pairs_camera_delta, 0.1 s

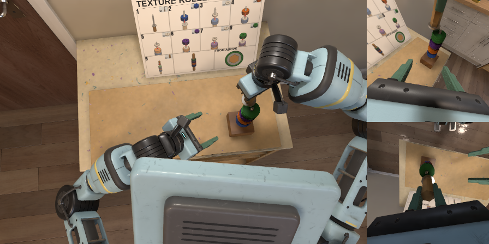R 189 -78 776, 1 24 97, -86 49 -11, 25. L 64 16 833, 70 -29 65, 52 83 -20, 75. Base. Camera 1030, 0 -24 -97

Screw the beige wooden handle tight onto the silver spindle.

R: position x=+10 y=+17 z=-4 rotation rx=-0.1 ry=-0.1 rz=+0.0 grip=-25 | L: position x=+0 y=+0 z=+0 | base forward=+0 left=+0 turn_left=+0.0
